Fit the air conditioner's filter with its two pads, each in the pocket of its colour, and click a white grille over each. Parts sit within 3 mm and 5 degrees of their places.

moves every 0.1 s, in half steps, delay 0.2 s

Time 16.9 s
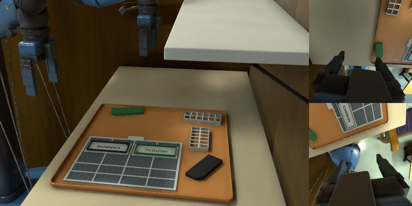C524 R426591471500600500472500404094e368558519 L495591556500600500473500404094e430546601

hold
B502498505
B506493518
B511486535
R503502497 B516479550
B520475559
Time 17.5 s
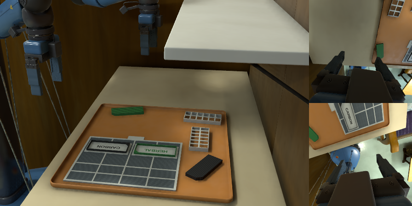C524 R431591471500600500476500403094e370558518 L496591559500600500476500403094e430546601

L504502495 B522474564
B522475563
B519478558
B515482547
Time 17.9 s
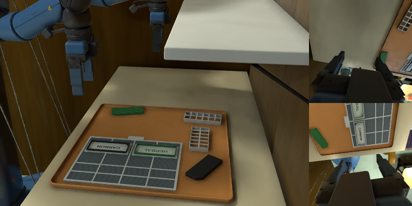C524 R457591473500600500494500400094e386558509 L505591571500600500494500400094e431546601

B510488532
B504495515
hold
hold
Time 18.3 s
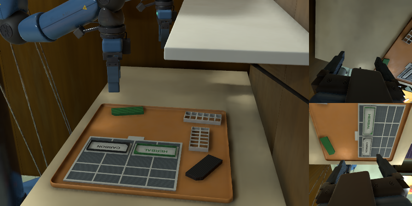C524 R474591478500600500507500400094e402558504 L509591582500600500507500400094e432546602

hold
hold
hold
hold
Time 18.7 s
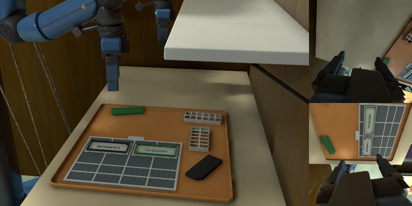C524 R472591479500600500507500400094e402558504 L508591582500600500507500400094e432546602

R500506500 L500506500
R498516501e500516500 L498516501e500516500
R498528501e502534499 L498528501e500534500
R498538501e502542499 L498538501e500542500
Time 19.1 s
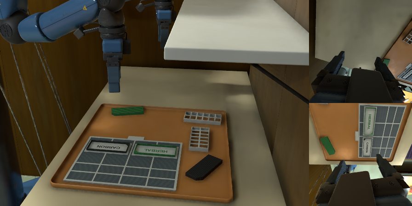C524 R473592478500600500507500400094e402558504 L509592582500600500507500400094e432546602

R500548500e498540501 L502548499e498542501
R502550499e496540501 L502550499e498540501
R500544500e500540500 L500544500e500540500
R500538500e500540500 L498538501e500540500
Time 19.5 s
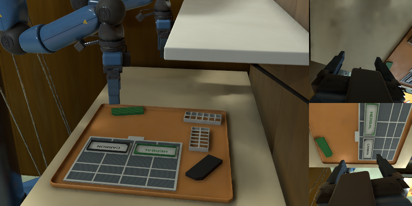C524 R473602478500600500507500400094e401566504 L508602582500600500507500400094e432554602

R498538501e500540500 L498536501e500540500
R500538500e500540500 L498538501e500540500
R500538500e500540500 L500538500e500540500
R500538500e500540500 L500540500e500540500
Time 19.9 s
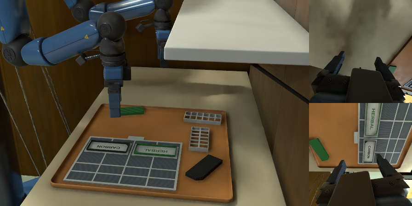C524 R473611478500600500507500400094e401575504 L508611582500600500507500400094e432563602

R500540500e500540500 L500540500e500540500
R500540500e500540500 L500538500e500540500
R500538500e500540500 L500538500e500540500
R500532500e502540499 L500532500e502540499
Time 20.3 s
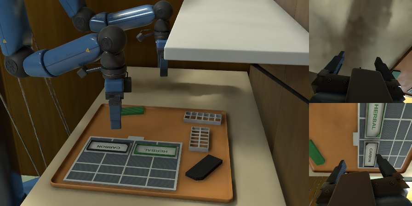C524 R473620478500600500507500400094e401584504 L508620582500600500507500400094e432572602

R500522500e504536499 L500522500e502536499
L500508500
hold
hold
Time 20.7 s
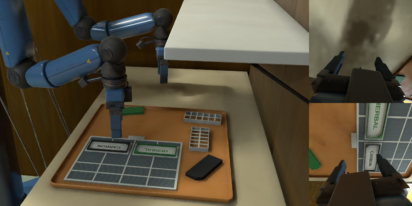C524 R473626478500600500507500400094e402592504 L508626582500600500507500400094e432580602

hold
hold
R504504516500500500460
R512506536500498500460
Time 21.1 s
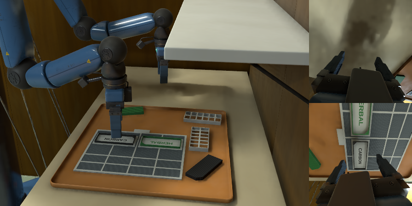C524 R473626478500600500507500400094e402593504 L508626582500600500507500400094e432581602

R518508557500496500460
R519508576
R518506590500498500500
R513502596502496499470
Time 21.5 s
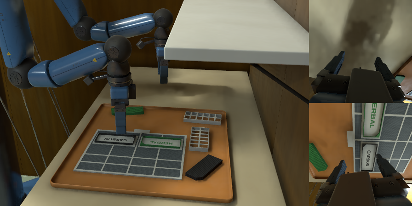C524 R476628488500600499509499400090e402593505 L508626582500600500507500400094e432581602

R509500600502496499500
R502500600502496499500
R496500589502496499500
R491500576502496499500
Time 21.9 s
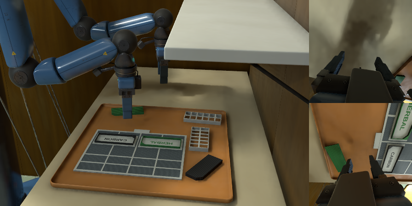C524 R479628509500600499511499401052e402593506 L508626582500600500507500400094e432581602

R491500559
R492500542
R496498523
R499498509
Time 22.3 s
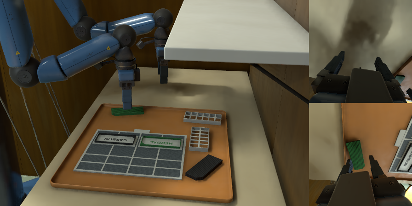C524 R477628525500600500513499401052e402593508 L508626582500600500507500400094e432581602

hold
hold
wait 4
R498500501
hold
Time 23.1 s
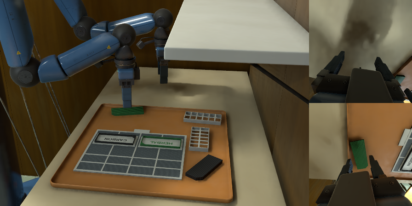C524 R477628527500600500513500401052e402592508 L508626582500600500507500400094e432581602

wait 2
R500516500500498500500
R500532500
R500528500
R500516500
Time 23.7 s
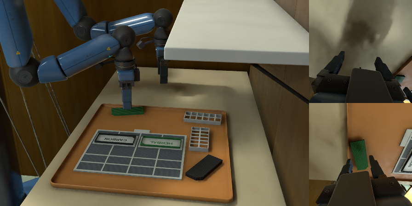C524 R476631527500600500514500401052e402593508 L508626582500600500507500400094e432581602

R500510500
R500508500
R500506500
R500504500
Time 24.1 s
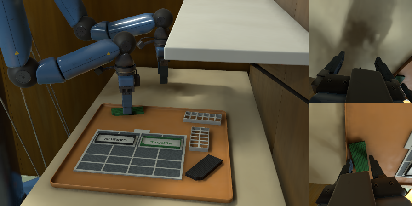C524 R477634527500600500514500401052e401593507 L508626582500600500507500400094e432581602

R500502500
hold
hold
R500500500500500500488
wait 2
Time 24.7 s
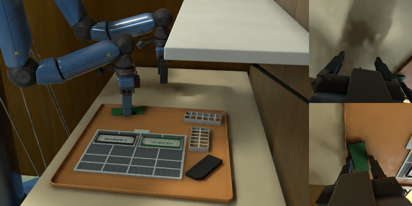C524 R477635527500600500514500401052e401593507 L508626582500600500507500400094e432581602

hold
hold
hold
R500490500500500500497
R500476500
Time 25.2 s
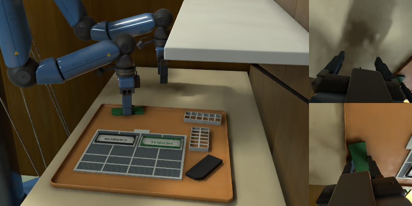C524 R477635527500600500514500401043e401593507 L508626582500600500507500400094e432581602

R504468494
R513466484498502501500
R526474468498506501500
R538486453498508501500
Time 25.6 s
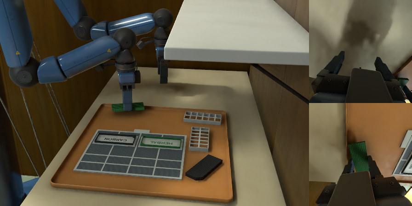C524 R477630526500600500514500401043e402593508 L508626582500600500507500400094e432581602

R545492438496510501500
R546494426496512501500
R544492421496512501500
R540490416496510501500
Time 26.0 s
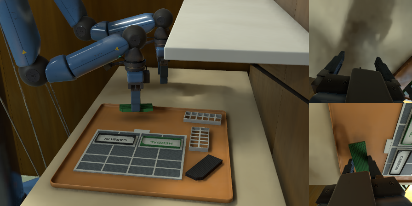C524 R486627514499600498507498400043e409592508 L508626582500600500507500400094e432581602

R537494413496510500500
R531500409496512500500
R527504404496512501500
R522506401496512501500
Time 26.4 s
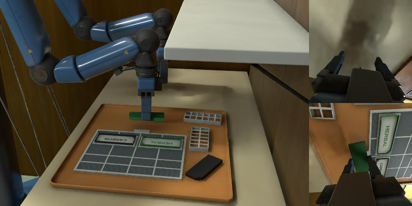C524 R495626495498600496499496400043e419590505 L508626582500600500507500400094e432581602

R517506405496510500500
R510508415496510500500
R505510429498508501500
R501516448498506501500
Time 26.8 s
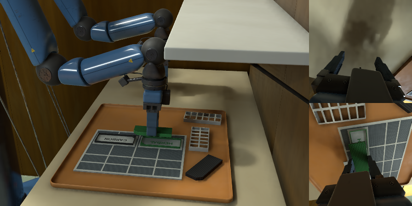C524 R499627474497600494490494401043e426587499 L508626582500600500507500400094e432581602

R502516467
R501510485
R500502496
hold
